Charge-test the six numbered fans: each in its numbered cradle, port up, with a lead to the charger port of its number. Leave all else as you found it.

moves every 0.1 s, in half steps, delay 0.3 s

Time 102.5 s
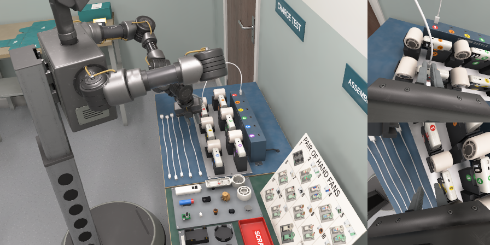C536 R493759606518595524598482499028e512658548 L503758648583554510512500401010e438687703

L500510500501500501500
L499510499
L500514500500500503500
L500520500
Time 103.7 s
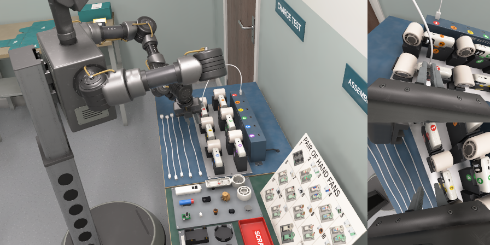C536 R492758606518595524598482499028e512658548 L503762648584553511513501401010e440687700

L499500499498500507513
L499498499
hold
hold
L496496499
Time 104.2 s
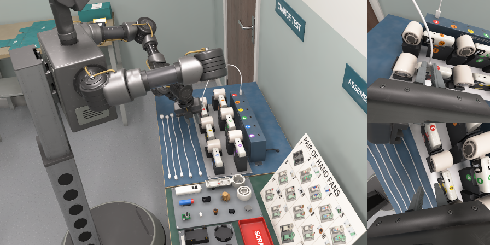C536 R493759606517595524598482499028e512658547 L503763648582556511513500401023e439689702

L482488498
R500502500499498499500 L465478498500502500500
R494502497494494500500 L446474505500506503500
R489504491491490503500 L430480514503512509500
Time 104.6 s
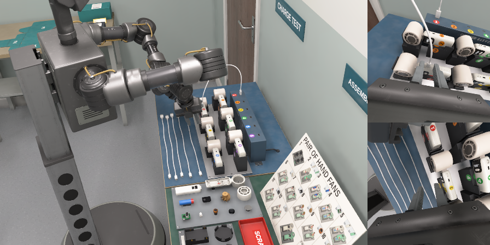C536 R493759606518595524598482499028e512658547 L502761647582556511513501401023e438689703

R485506487487484504500 L413498537505526523500
R482508484486480505500 L403516558506538535500
R482508484483478505500 L395528573509546547500
R481508483483480505500e494490523 L390534576510548551500e419430581
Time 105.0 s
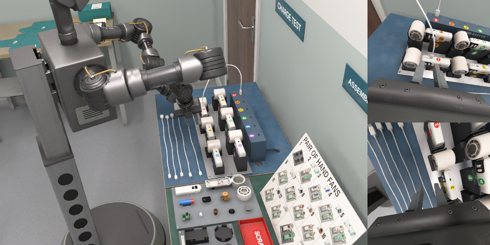C536 R491759605516596521598483505028e511658549 L491758649580559506507502400023e434691709

R481508483483480505500 L385530574513548554500e434430558
R481508480483478505497 L381526573516546557503e453430540
R482508478483478505500 L377518568517544558500e468434522
R483508477483478503500 L376512567517544555500e477440514
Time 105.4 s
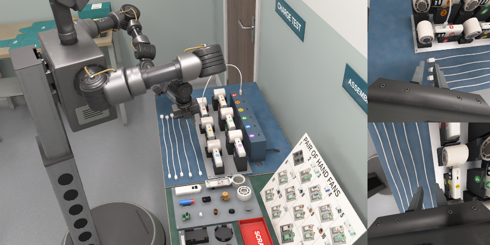C536 R487761601509599511597489523028e510656553 L467764665553584488471506405023e416676729

R485506481486482503500 L390508559515538547500e480470511
R488502487489486503500 L414504547513530537500e484488510
R493502493493490501500 L449504527508518523500
L480502511
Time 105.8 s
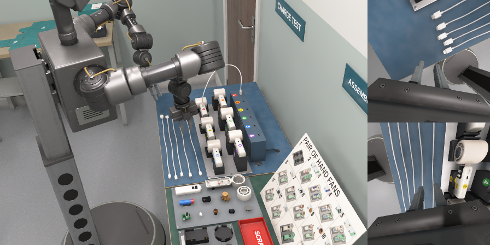C536 R484763597506600502593494536025e510656556 L446766676521597488446501416026e410667732

hold
L500500500
hold
B500500496
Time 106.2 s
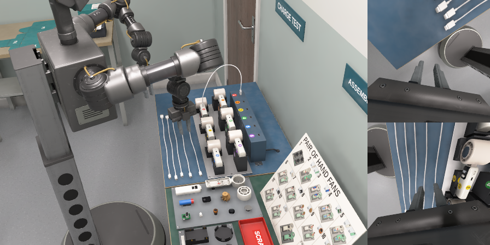C536 R483763596505600498591496542025e509656559 L437767681507599491437497422026e408665733

B500500486
B500500470
R501500496 L503498497 B500500455
L504498496 B500500442
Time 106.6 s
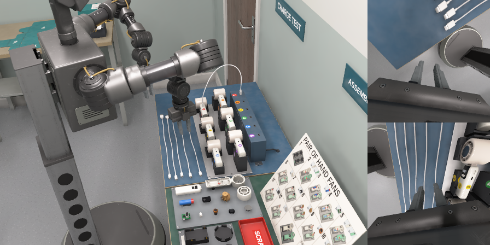C536 R483763595505600498591496540025e509656557 L438767681507599491436497423026e410665733

R500500494 B500500433
R500500497500502500500 L501500496 B500500428
B500500426
B500500427
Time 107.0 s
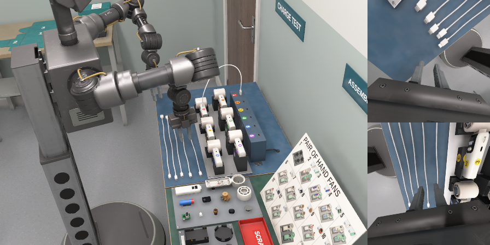C536 R483763580505600497596496528025e505656543 L451767671505599490426497432026e426665728

R498500499 B500500433
L499500502 B500500442
B500500454
R499498504 B501500467
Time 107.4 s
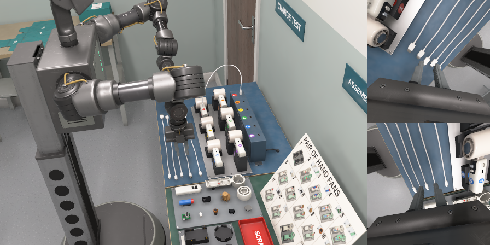C536 R479763554504600496600496504025e489656510 L469767650503599489413497452026e461665709

R501498504 B501500483
R503500505500498500500 L499500504
hold
hold
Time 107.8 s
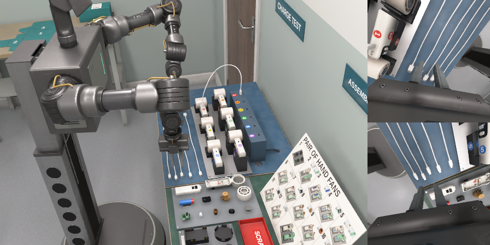C536 R475763543504600496600496494025e481656499 L475767640502599489408497461026e474665700

hold
hold
R495510503487494502500 L483508501518510510500
R491518508475488504491 L466518506534520520491
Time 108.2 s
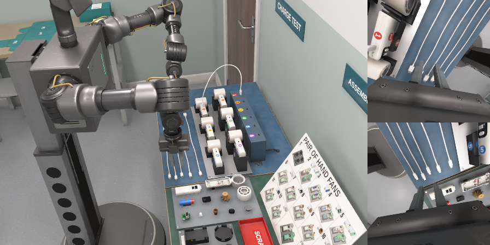C536 R476763544504600496600496495025e481656499 L475767641502599489408497461026e474665700

R491526510468486506500 L455520515546526521500
R492528506466486506485 L453518527547526518486
R491528503461486502500 L451514539549526510500
R492526506460488499500 L456510544547524503500
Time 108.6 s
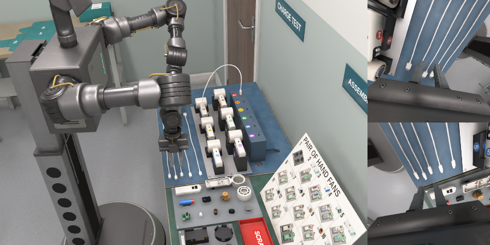C536 R474765545502599486600498500025e483657507 L471769641493600504405495468021e478665692

R494524504463490496500 L468510540539518498500
R497524503472492495500 L480514529530512497500
R498522499482496496500 L488516517518508497500
R500518500 L494514506509504499500
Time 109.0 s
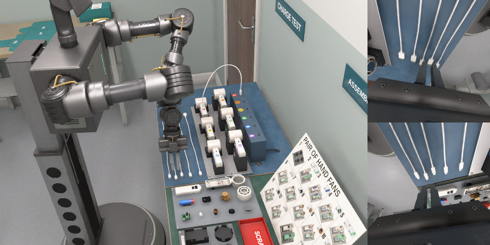C536 R473771546503592461600501509010e484663530 L462772649491593536401497483012e487668668

R500512500498500499500 L497510503
R500508500 L497508501502500501500
hold
hold
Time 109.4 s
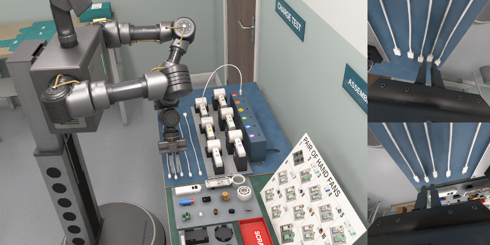C536 R473775546506587451599500511010e482669542 L460775652494588547401500488012e488674657

hold
hold
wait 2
L501500498
hold
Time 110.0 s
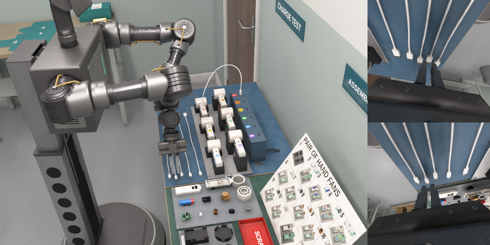C536 R473776546506587451599500511010e482670542 L459776652494588547401500488012e488675657

hold
hold
R500500500500500500507 L500500500500500500509
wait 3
R498502499
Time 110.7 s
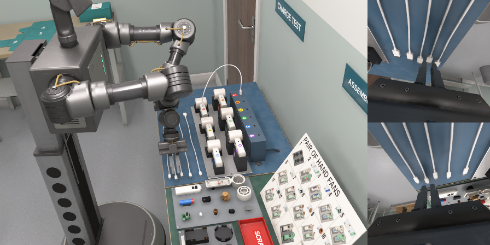C536 R473776546506587451599500512012e482670542 L460776652494588547401500488019e488675656

R495512503498498499500 L499512502e500504494
R494524504 L499524504501502498500e501514492
R496528505 L499528502e499524496
R497524503 L500524500e499522497
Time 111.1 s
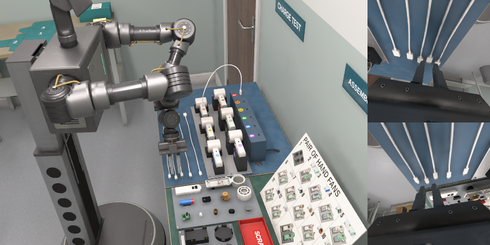C536 R472776546506587451599500512017e482671543 L460776652494588547401500488021e488675656

R500514500 L500516500
R500508500500498500495 L500508500500500500496
R500504500 L500504500
hold
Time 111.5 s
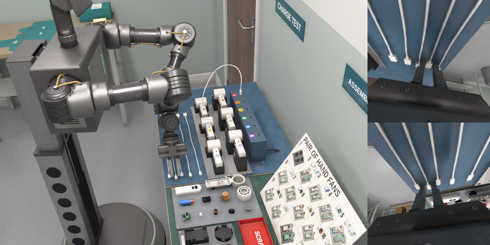C536 R472781547506587451599500512017e481675544 L459781652495588548401500489021e488679655

hold
R502502501500500500488 L502504501498500499483
hold
hold
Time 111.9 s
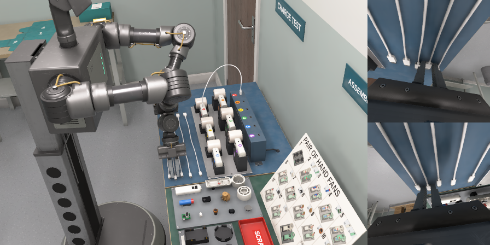C536 R472781547507587450599500513012e481675545 L459781652495588548401500489017e488679655

hold
R502498501502502501500 L504500499499498497500
R505476504504502499500 L510478489495496496500
R508452507508506496500 L520450471490490492500
R513440504517512493500 L539432446480480485500
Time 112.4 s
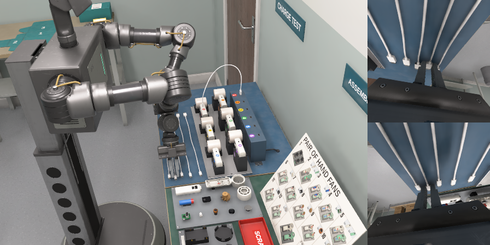C536 R472781547507587450599500513010e481675545 L459781652494588548401500488015e488679655

R520444498524518491500 L559430425471468478500
R528458490529522489500 L575440413465460474500
R534470486532524487500e506456405 L586450411461458470500
R537478485530526485500 L590456412460458468500
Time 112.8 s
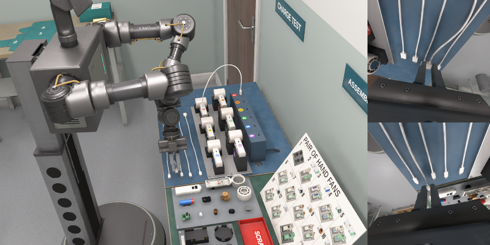C536 R474771547507591459600495505010e483665536 L466770643498593536403507475015e488666659

R537482485528526484500 L591458410461458466500
R534484486529528482500 L589458409463456465500
R533484483527528482500 L589460409465456465500e499480489
R535484484525526483500 L587458409466458463500
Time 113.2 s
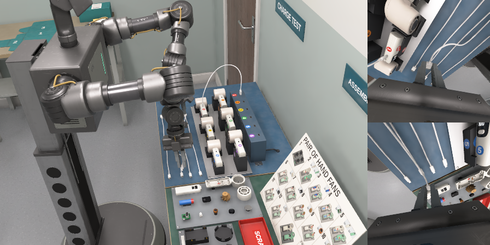C536 R481766545510596475598487488010e484658521 L482761627509599514415515449015e486659665

R533482483522526484500 L586458411469458460500
R532480487520526484500 L582460411472458457500
R530480487518526483500 L578462410475458456500
R530480487518524483500 L576464411475458456500
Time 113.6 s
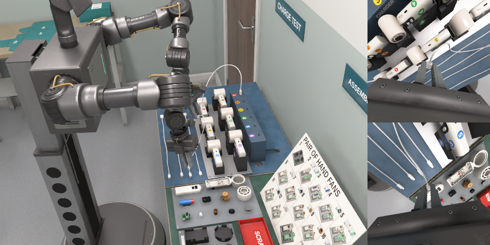C536 R487763542518598490592479467010e482656504 L499753609532595497439518423015e486655663

R530480487518524483500 L575468413477458455500e495506380
R529478489518526483500 L580476417478458453500e484502358
R529478489518526483500 L587482421480458451500e475516353
R530478487521526482500 L601492430482460454500e476552382
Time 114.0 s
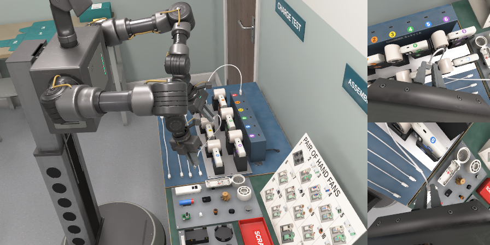C536 R494759539529596499582475449010e480655493 L515745592559581494470515406015e487655647

R530480487520526484500 L607502443483466461500e481574412
R527484490520522485500 L609512462487476468500e490584454
R521486492516518489500 L599516480492484479500e497580484
R515490494511512491500 L581518497496490488500e500568506
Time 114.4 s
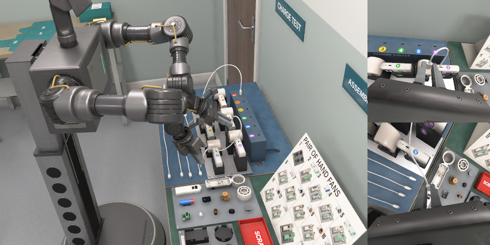C536 R500754536542591506566474429010e476655482 L537742575582557506504505400015e483663618

R511492497508508494500 L562516504e501544511
R507494498506506496500 L543512504501500496500e503528509
R503496499503504497500 L528510503e500520506
R501498498 L518506502
